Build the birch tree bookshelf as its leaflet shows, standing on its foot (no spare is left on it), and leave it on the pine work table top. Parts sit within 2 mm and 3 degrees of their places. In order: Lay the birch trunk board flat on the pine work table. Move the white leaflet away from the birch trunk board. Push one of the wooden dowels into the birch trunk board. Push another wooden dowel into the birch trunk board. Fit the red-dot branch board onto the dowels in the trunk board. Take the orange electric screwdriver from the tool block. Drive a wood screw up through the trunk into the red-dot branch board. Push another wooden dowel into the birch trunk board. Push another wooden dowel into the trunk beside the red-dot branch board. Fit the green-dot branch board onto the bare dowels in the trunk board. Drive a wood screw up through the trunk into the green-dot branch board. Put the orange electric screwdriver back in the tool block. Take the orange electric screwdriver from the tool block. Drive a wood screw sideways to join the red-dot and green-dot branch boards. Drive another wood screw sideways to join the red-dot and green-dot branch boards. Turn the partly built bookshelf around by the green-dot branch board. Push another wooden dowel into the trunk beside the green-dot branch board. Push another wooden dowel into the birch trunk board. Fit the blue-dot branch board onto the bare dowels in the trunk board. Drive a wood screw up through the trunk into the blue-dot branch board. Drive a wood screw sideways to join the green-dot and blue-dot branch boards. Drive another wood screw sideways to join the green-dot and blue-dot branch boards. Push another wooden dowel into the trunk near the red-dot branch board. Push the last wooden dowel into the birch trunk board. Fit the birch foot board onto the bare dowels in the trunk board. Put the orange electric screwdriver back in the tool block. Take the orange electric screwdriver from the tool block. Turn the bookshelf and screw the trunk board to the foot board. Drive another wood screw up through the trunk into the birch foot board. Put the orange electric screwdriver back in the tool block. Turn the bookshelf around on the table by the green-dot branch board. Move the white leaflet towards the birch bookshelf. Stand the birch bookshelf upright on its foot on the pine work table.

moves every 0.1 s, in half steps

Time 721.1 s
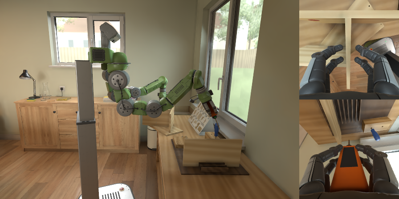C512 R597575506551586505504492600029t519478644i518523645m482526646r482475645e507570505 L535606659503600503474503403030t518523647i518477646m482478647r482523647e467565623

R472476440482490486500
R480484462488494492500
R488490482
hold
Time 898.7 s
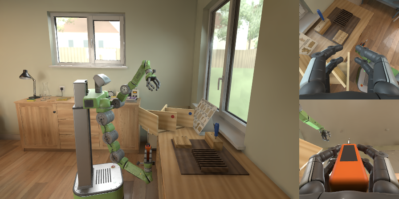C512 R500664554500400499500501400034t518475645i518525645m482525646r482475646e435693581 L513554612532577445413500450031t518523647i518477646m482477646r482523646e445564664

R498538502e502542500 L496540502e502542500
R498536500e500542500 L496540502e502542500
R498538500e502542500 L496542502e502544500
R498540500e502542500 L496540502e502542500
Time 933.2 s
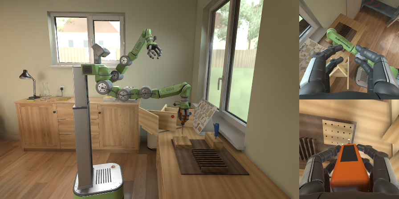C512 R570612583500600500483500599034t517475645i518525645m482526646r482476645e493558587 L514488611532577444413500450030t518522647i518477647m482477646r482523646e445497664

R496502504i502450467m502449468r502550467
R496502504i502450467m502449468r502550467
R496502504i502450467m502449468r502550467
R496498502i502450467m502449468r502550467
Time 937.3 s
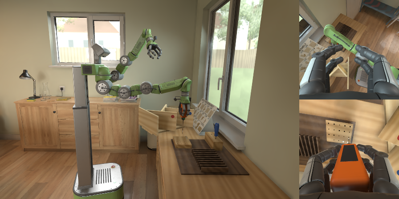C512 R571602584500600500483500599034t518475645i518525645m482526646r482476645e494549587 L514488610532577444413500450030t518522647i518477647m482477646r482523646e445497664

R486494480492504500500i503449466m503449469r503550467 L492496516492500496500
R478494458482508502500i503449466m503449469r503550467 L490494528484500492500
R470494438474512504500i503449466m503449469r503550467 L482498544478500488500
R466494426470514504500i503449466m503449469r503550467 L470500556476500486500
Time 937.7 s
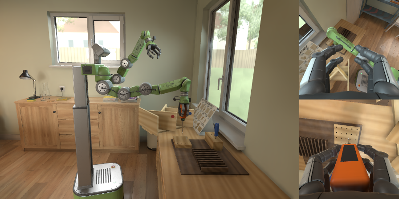C512 R569601577499600491486509599034t518475645i518525645m482526646r482476645e492551586 L513487614535571439413500450030t518522647i518477647m482477646r482523646e446506668

R462492418466514504500i503449466m503449469r503550467 L460506560476500488500
R462492418464514504500i503449466m503449469r503550467 L454506556478500488500
R462492420464514504500i503449466m503449469r503550467 L460506542484502492500
R462494420464514504500i503449466m503449469r503550467e498514498 L470504528490502496500e502538524
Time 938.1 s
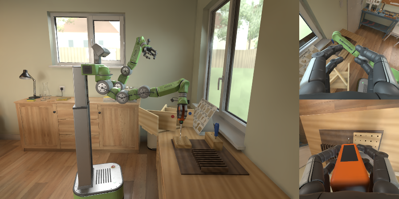C512 R561601557493593465497535594034t518475645i518525645m482526646r482476645e489558584 L505488626543555428414500449030t518522647i518477647m482477646r482523646e444522676

R462496422464514506500i503449466m503449469r503550467 L484502514496502498500
R462498424464514506500i503449466m503449469r503550467
R462496430464512504500i503449466m503449469r503550467
R460496434464512504500i503449466m503449469r503550467
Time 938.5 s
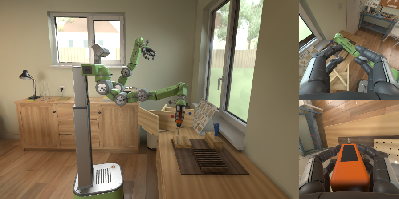C512 R555600542486583446504555584034t518475645i518525645m482526646r482476645e487564583 L504488627543553427413500450030t518522647i518477647m482477646r482523646e445525678

R460496436464512504500i503449466m503449469r503550467
R462496440462510504500i503449466m503449469r503550467
R464498444462510504500i503449466m503449469r503550467
R464498448462510504500i503449466m503449469r503550467
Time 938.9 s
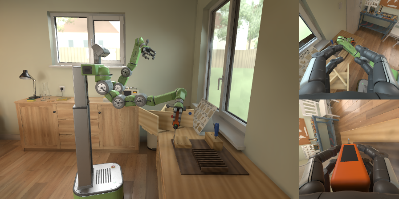C512 R546600526479564426509577564034t518475645i518525645m482526646r482476645e484574582 L504488627542553427413500450030t518522647i518477647m482477646r482523646e444524678

R466498452462510504500i503449466m503449469r503550467
R466498456462508504500i503449466m503449469r503550467
R466494462462508504500i503449466m503449469r503550467
R466494468462506506500i503450466m503449469r503550467
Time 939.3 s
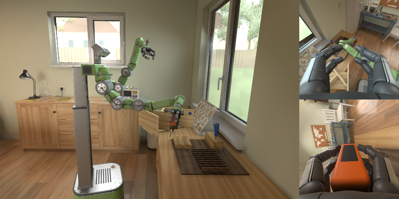C512 R540599516472541413510591540034t518475645i518525645m482526646r482476645e481582581 L504488627542553427413500450030t518522647i518477647m482477646r482523646e444524678

R468492472464506506500i503450466m503449469r503550467
R470490476464506504500i503449466m503449469r503550467
R472486482462506504500i503449466m503449469r503550467
R472484488462504504500i503449466m503449469r503550467
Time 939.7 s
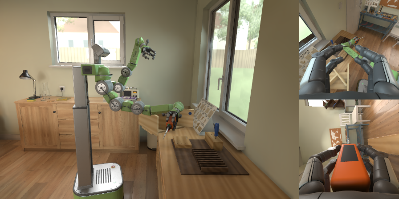C512 R534597510467516407508599514034t518475645i518525645m482526646r482476645e478589580 L504488627542553427413500450030t518522647i518477647m482477646r482523646e445524678

R472480494462502506500i503450467m504449470r503550468
R474478498464502506500i503450467m504449470r503550468
R482484502478502502500i503449466m504449469r503550467
R492492502492502500500i503449466m504449469r503550468
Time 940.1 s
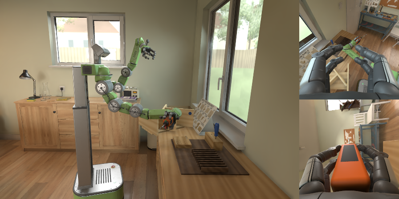C512 R529593509465494407505600491034t518475645i518526645m482526646r482476645e475594580 L504488627542553427413500450030t518522647i518477647m482477646r482523646e445524678

Ri503450467m504449469r503550468
Ri503450467m504449469r503550468
Ri503450467m504449469r503550468
Ri503449466m504449469r504550467
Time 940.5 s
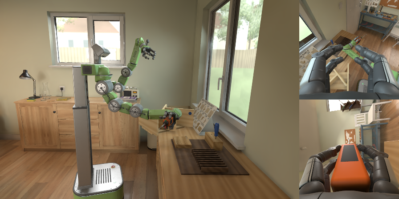C512 R530593509465493407504599491034t518475645i518526645m482526646r482476645e475594580 L504488627542553427413500450030t518522647i518477647m482477646r482523646e445524678

Ri503449466m504449469r504550468 L494498504
R498494502i503450467m504449469r504550468 L492498504
Ri503450467m504449469r504550468
R498496502i503450467m504449469r504550468
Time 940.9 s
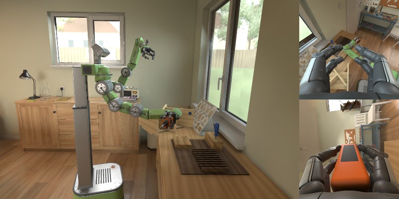C512 R530593509464493407505599491034t518475645i518526645m482526646r482476645e475594580 L503488627542553427413500450030t518522647i518477647m482477646r482523646e444525678

Ri503449466m504449469r504550468
Ri504449466m504449469r504550468
R492490504492500500500i504450466m504449469r504550467
R482480506478500504500i504450466m504449469r504550467
R476472510466500506500i504450466m504449469r504550467
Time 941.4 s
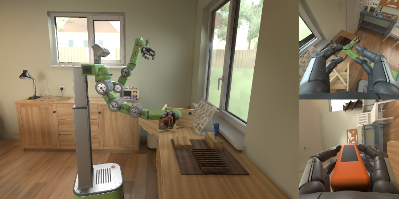C512 R529592509465489407504599487034t518475645i518526645m482526646r482476645e474595580 L503488627542553427413500450030t518522647i518477647m482477646r482523646e444524678

R474468516462500506500t499535484i504449466m504449469r504550468
R474466522462500506500i504449466m504449469r504550468
R476466526462500506500i504449466m504449469r504550468
R476468530462500506500i504450466m504449469r504550468
